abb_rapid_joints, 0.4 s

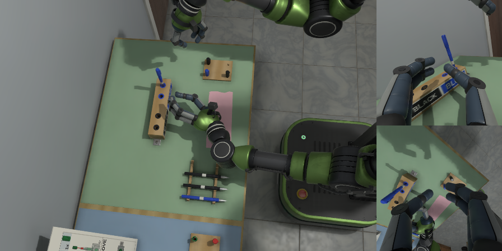R joints -1 23 95 24 -86 145, 639 -171 172, 0 0 -100, -76 -65 0, 23, tips 0 -21 146, 12 20 147, -12 20 146. L joints -8 10 64 89 -55 -39, 667 -4 98, 87 -47 14, -37 -81 -45, 17, tips 0 18 145, 12 -17 147, -12 -17 146. Torso joints 655. Base. Camera 481 443 1145, 12 -32 -94, -99 -12 -9
T_ROB_R: MoveAbsJ [-0.5,23.3,95.4,24.3,-86.1,145.5], vmax, fine, tool0;
T_ROB_R: g_MoveTo 23.4;
T_ROB_R: Set_thumb [0.0,-20.5,145.6];
T_ROB_R: Set_index [11.5,19.7,146.7];
T_ROB_R: Set_middle [-11.5,20.3,146.4];
T_ROB_L: MoveAbsJ [-8.3,10.1,63.6,88.7,-54.6,-38.8], vmax, fine, tool0;
T_ROB_L: g_MoveTo 17.1;
T_ROB_L: Set_thumb [0.0,17.5,145.3];
T_ROB_L: Set_index [11.5,-16.9,146.8];
T_ROB_L: Set_middle [-11.5,-16.6,146.3];
Set_torso [655.3];
Set_base [0.0,0.0,0.0];

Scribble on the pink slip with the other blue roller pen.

T_ROB_R: MoveAbsJ [-4.1,13.2,95.4,23.1,-75.5,144.4], vmax, fine, tool0;
T_ROB_R: g_MoveTo 23.5;
T_ROB_R: Set_thumb [0.0,-20.7,146.3];
T_ROB_R: Set_index [11.5,18.9,146.6];
T_ROB_R: Set_middle [-11.5,19.5,146.4];
T_ROB_L: MoveAbsJ [2.9,5.4,78.4,59.2,-65.2,-51.3], vmax, fine, tool0;
T_ROB_L: g_MoveTo 17.7;
T_ROB_L: Set_thumb [0.0,17.1,145.0];
T_ROB_L: Set_index [11.5,-17.3,146.9];
T_ROB_L: Set_middle [-11.5,-16.3,146.5];
Set_base [0.1,-0.1,0.0];
